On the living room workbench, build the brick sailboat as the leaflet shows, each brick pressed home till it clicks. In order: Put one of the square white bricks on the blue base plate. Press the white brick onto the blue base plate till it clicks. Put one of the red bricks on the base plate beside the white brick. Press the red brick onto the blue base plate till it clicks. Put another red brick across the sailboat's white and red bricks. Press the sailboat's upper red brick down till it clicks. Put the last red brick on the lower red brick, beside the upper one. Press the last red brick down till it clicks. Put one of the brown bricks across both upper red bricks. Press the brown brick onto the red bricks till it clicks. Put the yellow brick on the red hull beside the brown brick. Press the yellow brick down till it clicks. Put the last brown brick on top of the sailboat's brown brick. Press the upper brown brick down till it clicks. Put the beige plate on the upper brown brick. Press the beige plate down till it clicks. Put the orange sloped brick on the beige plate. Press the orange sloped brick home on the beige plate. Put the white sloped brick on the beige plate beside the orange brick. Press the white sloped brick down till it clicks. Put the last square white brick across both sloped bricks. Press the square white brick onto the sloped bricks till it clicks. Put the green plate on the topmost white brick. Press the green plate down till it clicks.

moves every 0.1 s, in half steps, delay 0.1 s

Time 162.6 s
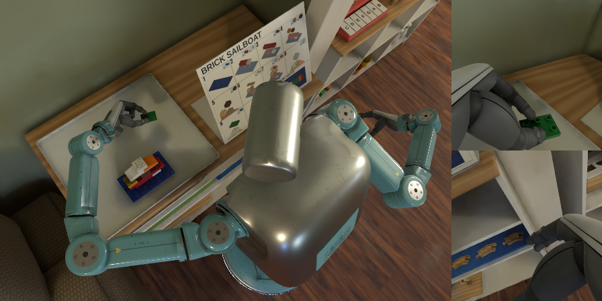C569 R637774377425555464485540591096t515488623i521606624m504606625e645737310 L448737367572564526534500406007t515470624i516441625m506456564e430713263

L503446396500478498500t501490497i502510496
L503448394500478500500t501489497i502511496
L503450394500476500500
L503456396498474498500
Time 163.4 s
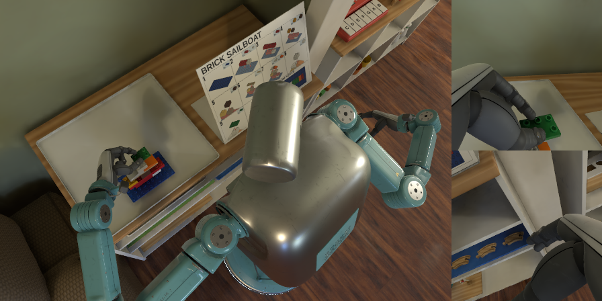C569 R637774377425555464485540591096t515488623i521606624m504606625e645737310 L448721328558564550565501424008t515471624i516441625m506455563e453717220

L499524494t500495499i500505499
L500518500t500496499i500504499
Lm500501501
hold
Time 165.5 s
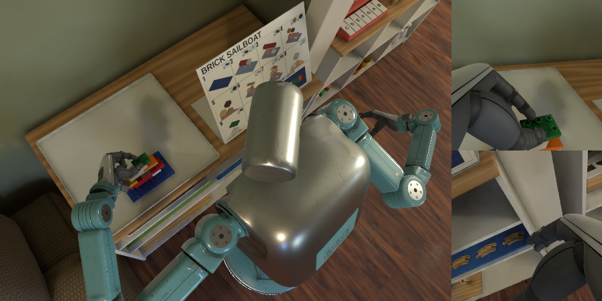C569 R637774377425555464485540591096t515488623i521606624m504606625e645737310 L448726327558569544564495424008t516471624i516441625m507455565e454717220

L500500500t499506501i499490501m500501507
Lt499505501m500502505
Lm500501504
Lm500500502
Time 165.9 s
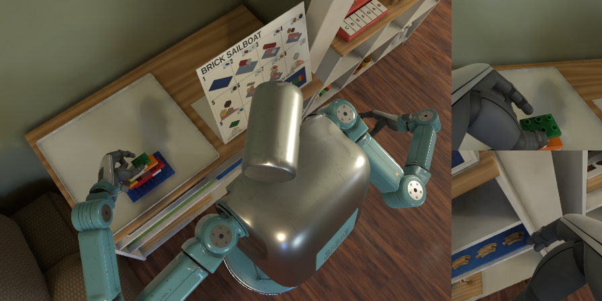C569 R637774377425555464485540591096t515488623i521606624m504606625e645737310 L448726327558569544564494424017t515476625i515431625m507457572e454717220

Lt500499500
hold
L500498500
L502492498
L505488493
L515488483
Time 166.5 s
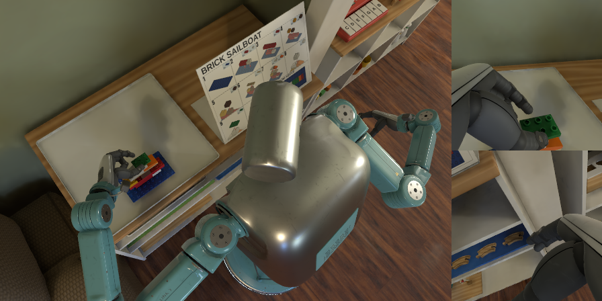C569 R637774377425555464485540591096t515488623i521606624m504606625e645737310 L448725326558569544564495424017t515476625i515430626m507457574e454717220

L524494474
L519502479
L510510488
L503520495498500498500
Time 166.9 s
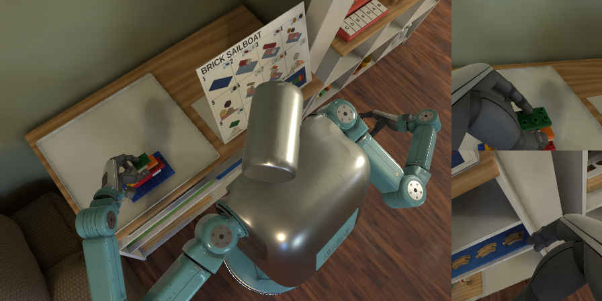C569 R637774377425555464485540591096t515488623i521606624m504606625e645737310 L452724322558569544564495424017t515476625i515430626m507457574e457719217

L501526496
L500530498
L500530498i498500500
L502530500i498499500
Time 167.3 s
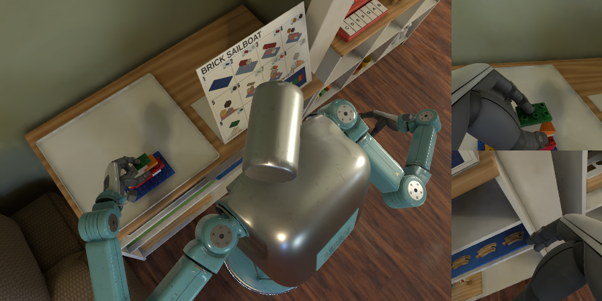C569 R637774377425555464485540591096t515488623i521606624m504606625e645737310 L452726322558568545565496424017t515476625i517431625m507457574e459719216

L502526500
L504516499i497498500
L504508499i496498501
L504506499i495498501
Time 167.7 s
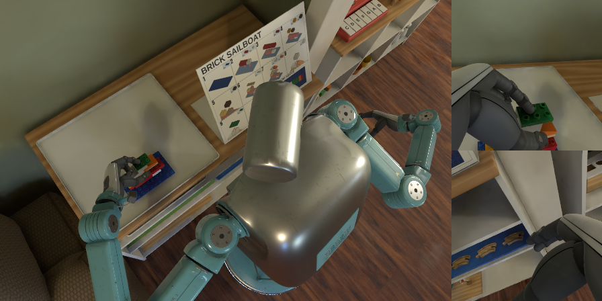C569 R637775377425555464485540591096t515488623i521606624m504606625e645737310 L451727322557568546565497424017t515476625i518431625m507457574e459719216

hold
Li495499500
hold
hold
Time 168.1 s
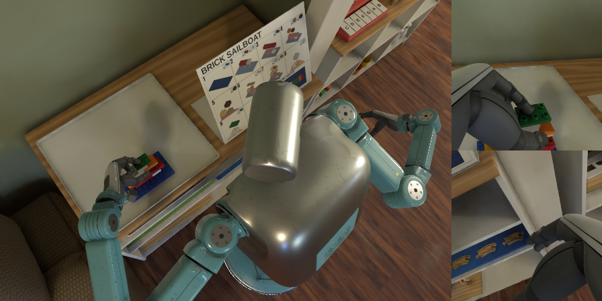C569 R637774377425555464485540591096t515488623i521606624m504606625e645737310 L452726322558568545565496424017t515476625i515430626m507457574e459719216

L500502498t500504500i496494500
L499490496496500499500t500510499i496487499
L495474495t500513500i496482499
L489460486502500500500i497484498
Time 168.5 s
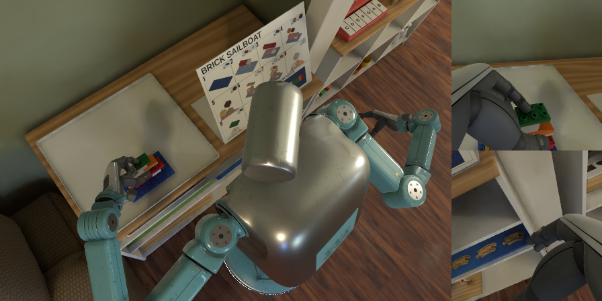C569 R637774377425555464485540591096t515488623i521606624m504606625e645737310 L452724321558569544564494424028t515482624i513422626m507457574e458719216

L471456462504500499500t500505500i501496500e507510493
L453460437506500499500i502503501e518518487
L445468424508500499500i503505501e522520484
L445476424508500499500
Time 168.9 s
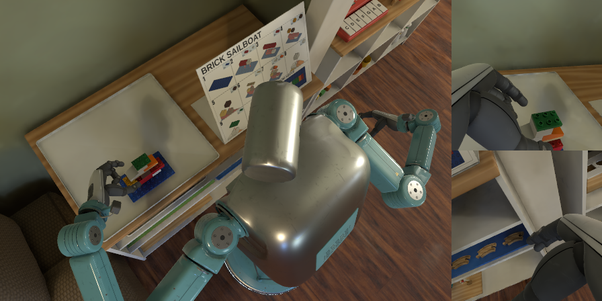C569 R637774377425555464485540591096t515488623i521606624m504606625e645737310 L445716312558567546565497424038t515489625i514415626m507457574e460720215

L455484438506500499500
L468492457504500499500i500501500
L484496478
L495500493
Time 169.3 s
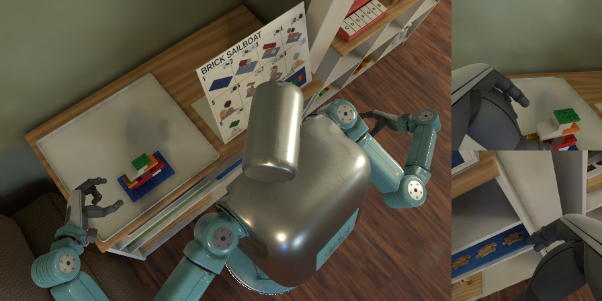C569 R637774377425555464485540591096t515488623i521606624m504606625e645737310 L436712300559564549565500424037t515489624i515417626m507457574e463723213

hold
hold
hold
hold
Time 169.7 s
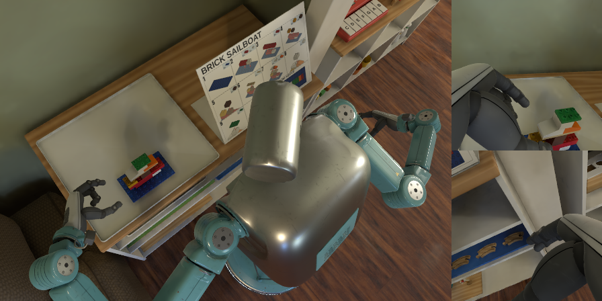C569 R637774377425555464485540591096t515488623i521606624m504606625e645737310 L436712300559564549565500424037t515489624i515417626m507457574e464723213

hold
hold
hold
hold
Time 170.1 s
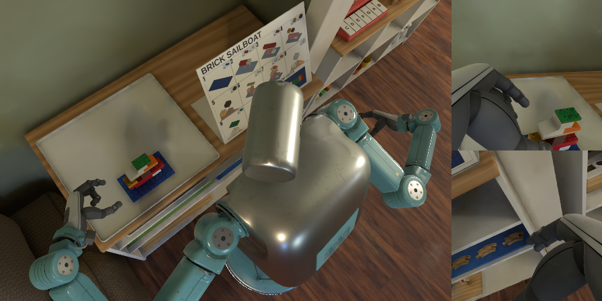C569 R637774377425555464485540591096t515488623i521606624m504606625e645737310 L436712300559564549565500424037t515489624i515417626m507457574e464723213

done
